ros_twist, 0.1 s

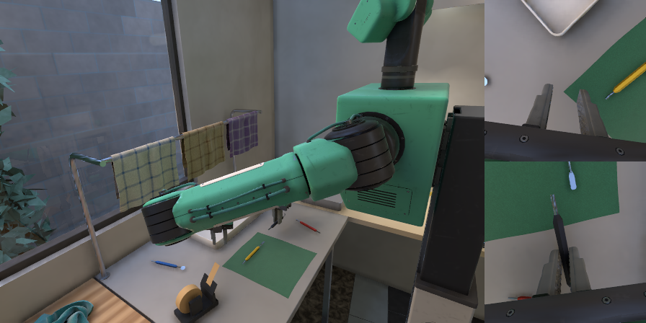R 455 -116 85, -1 -1 -100, 100 -4 -1, 11. L 565 140 97, 8 -8 -99, -80 -60 -2, 31. Base. Camera -40 773 730, 56 -75 -34, -81 -58 -5

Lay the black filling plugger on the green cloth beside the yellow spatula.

right_twist: {linear: {x: 0.006, y: 0.078, z: -0.008}, angular: {x: -0.01, y: 0.03, z: 0.07}}
right_gripper: {position: 0.008}
left_twist: {linear: {x: 0.086, y: 0.096, z: 0.014}, angular: {x: -0.08, y: -0.06, z: 0.69}}
left_gripper: {position: 0.031}
cmd_vel: {linear: {x: 0.000, y: 0.000}, angular: {z: 0.00}}
